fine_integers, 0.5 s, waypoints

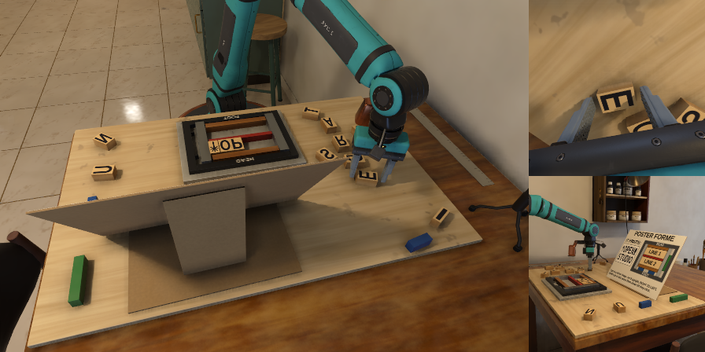R 640 437 40, 0 0 -100, -13 -99 0, 64. Camera 1215 202 593, -70 -2 -71, -6 100 3
64015,43660,3993,31329,-2047,44,6371

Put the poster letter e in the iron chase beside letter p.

64036,43693,4479,31328,-2048,44,3171
